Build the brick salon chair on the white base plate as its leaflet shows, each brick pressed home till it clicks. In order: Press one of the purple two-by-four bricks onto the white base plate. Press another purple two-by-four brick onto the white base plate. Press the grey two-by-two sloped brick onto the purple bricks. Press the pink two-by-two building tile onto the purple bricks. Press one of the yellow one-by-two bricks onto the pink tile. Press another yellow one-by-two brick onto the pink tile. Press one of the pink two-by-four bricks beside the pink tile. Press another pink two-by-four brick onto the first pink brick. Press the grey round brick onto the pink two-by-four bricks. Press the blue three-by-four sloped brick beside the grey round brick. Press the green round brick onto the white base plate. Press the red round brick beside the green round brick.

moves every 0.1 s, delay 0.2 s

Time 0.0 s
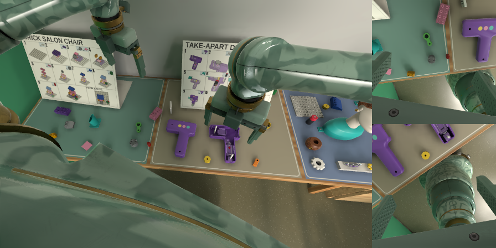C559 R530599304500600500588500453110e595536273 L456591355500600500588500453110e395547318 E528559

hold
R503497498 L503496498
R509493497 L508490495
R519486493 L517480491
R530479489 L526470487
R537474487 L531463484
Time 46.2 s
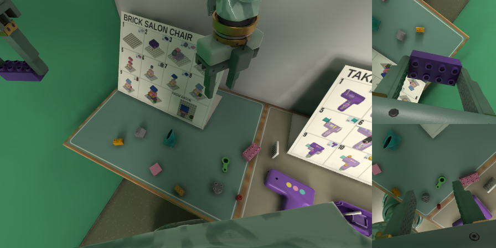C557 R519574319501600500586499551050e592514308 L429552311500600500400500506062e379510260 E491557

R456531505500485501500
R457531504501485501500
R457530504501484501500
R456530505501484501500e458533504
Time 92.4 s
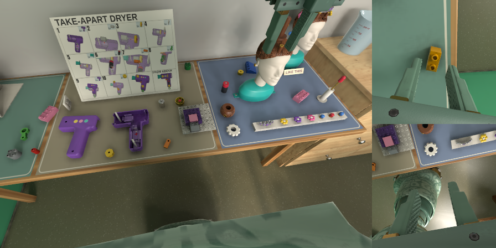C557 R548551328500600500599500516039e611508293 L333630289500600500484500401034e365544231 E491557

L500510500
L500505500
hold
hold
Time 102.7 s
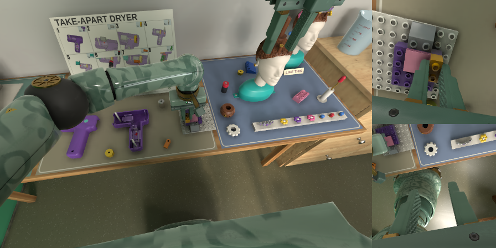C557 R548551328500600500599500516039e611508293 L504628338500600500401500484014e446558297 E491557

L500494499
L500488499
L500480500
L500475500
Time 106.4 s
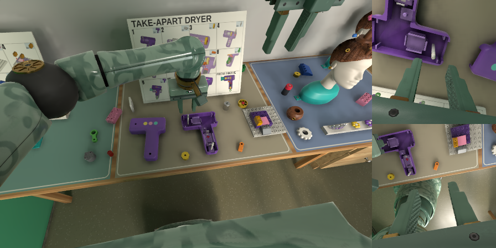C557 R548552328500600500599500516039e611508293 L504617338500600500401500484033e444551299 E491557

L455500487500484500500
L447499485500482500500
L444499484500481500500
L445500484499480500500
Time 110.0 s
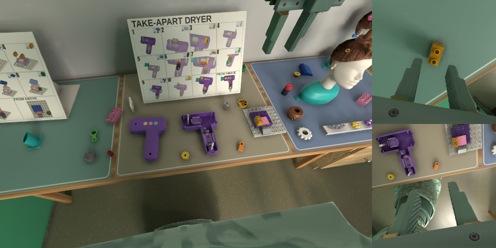C557 R548552328500600500599500516039e611508293 L328627289500600500569500428033e365544234 E491557

L503507503500504500500
L504511504500505500500
L504514503500504500500
L503514501
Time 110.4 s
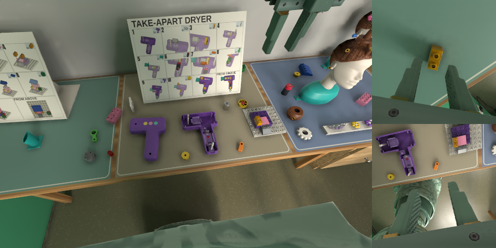C557 R548552328500600500599500516039e611508293 L329629290500600500566500425033e365545235 E491557

L501511500500501500500
L500506500
hold
hold
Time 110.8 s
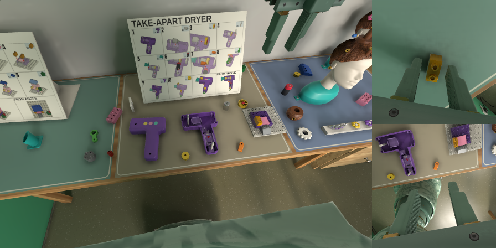C557 R548552328500600500599500517039e611508293 L330635291500600500564500423033e366547237 E491557

L500499499500500500466
hold
hold
hold
L500498500
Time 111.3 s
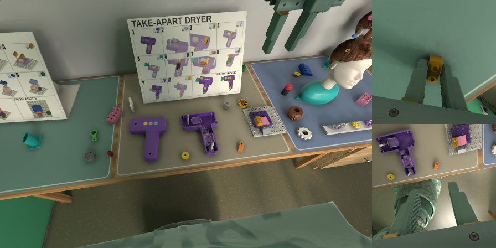C557 R548552328500600500599500516039e611508293 L330635291500600500564500423015e366547237 E491557

L500492500
L500483500
L501469500
L501460499
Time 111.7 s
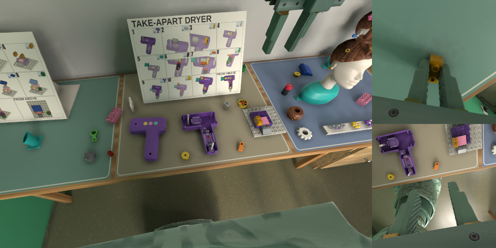C557 R548552328500600500599500516039e611508293 L330633291500600500564500423014e366547237 E491557

L500465499
L500476500500500499500
L500488500
hold
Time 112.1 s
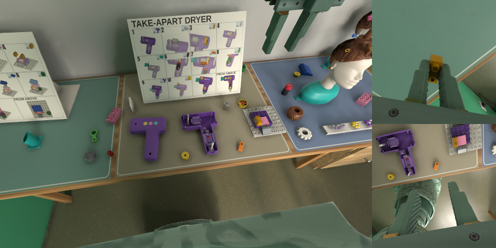C557 R548552328500600500599500516039e611508293 L329619291500600500564500423014e365542232 E491557

hold
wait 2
B500495500
B500485500
B500474500
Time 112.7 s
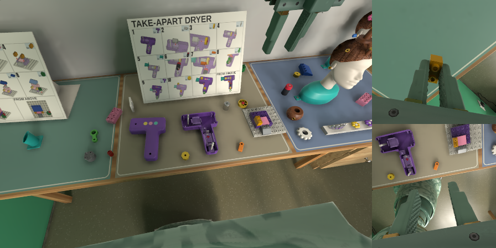C557 R548552328500600500599500517039e611508293 L329617291500600500564500423014e365541231 E491557

B500464499
B500455499
B500448500
B500443500
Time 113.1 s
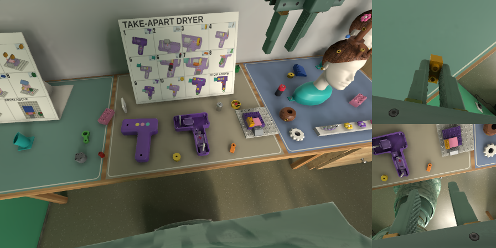C557 R548552328500600500599500516039e612508293 L329617291500600500564500423014e365541231 E491557

B501439499
B501437499
B500437499
B500439499
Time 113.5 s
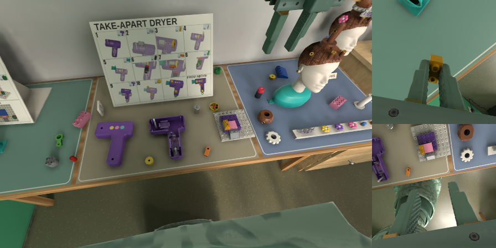C557 R548552328500600500599500516039e611508293 L329617291500600500564500423014e365541231 E491557

B500443500
B500449500
B500457499
B500466499
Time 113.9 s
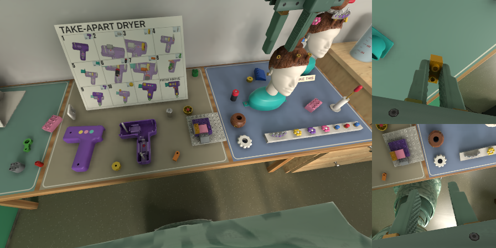C557 R548552328500600500599500516039e611508293 L329617291500600500564500423014e364541231 E491557

B500476500
B500486500
hold
hold
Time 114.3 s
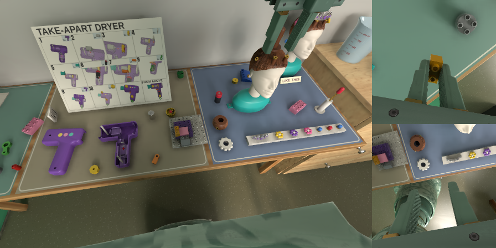C557 R548552328500600500599500517039e611508293 L329616291500600500564500423014e364541231 E491557

hold
hold
hold
hold
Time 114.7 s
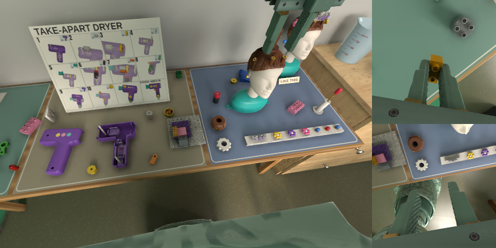C557 R548552328500600500599500516039e612508293 L329617291500600500564500423014e365541231 E491557

hold
L508500501500499500500
L518499503500497500500
L532499506500494500500
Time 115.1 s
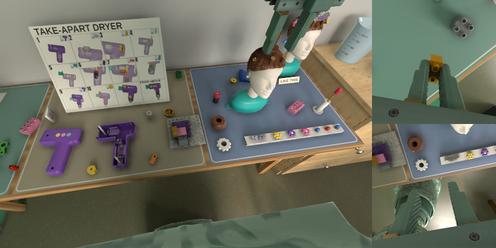C557 R548552328500600500599500516039e611508293 L329617291500600500564500423014e365541231 E491557

L543499509500493500500
L550500510500492499500
L553500510500491499500
L554500511500491499500
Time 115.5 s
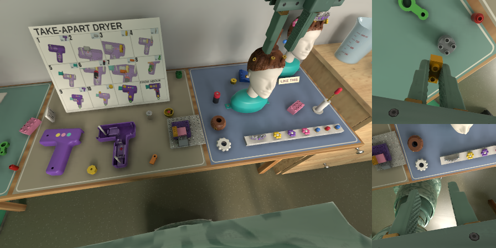C557 R548552328500600500599500516039e611508293 L342617293499600500569500428014e364540228 E491557

L554500511500491499500
L554500511500491499500
L554499510500491500500
L554499510500491500500e502499518
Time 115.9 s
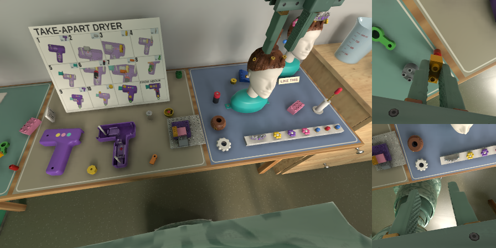C557 R548552328500600500599500516039e611508293 L364617298500600500578500438014e364541228 E491557

L554500511500491499500
L553500511500491499500
L553500510500491499500
L553499510500491500500
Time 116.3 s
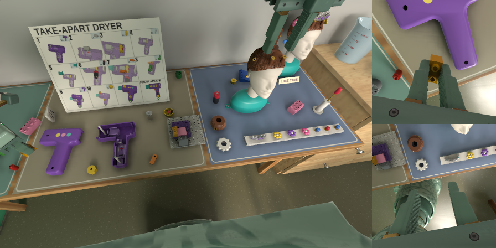C557 R548552328500600500599500516039e611508293 L387617302500600500586500449014e365541236 E491557

L553499511500491500500
L553500511500491500500
L553500510500491499500e518500539
L553500510500491499500
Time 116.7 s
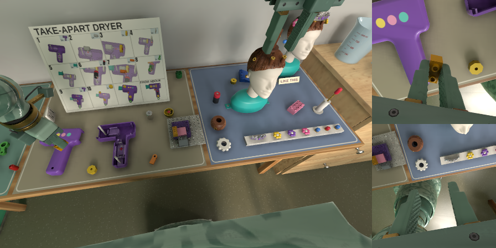C557 R548552328500600500599500516039e611508293 L410617307499600500592500461014e369542250 E491557

L553499511501491500500
L554499511501491500500
L553499511500491499500
L553499510500491499500
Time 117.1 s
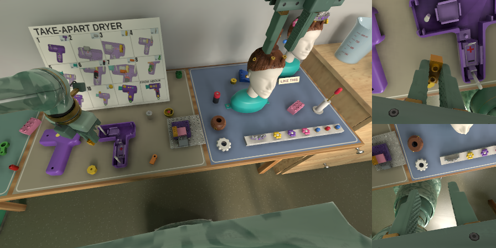C557 R548552328500600500599500516039e611508293 L433617311499600500596501473014e379543267 E491557

L553499510501491499500
L553499510501491500500
L553500510500491500500
L553500510500491499500
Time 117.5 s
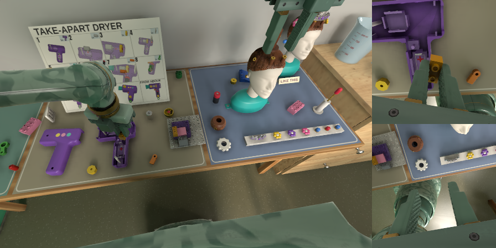C557 R548552328500600500599500516039e611508293 L456617315500600500599500486014e394543283 E491557

L553499511501491499500
L553499511501491499500
L553499510501491500500
L552500510501492500500
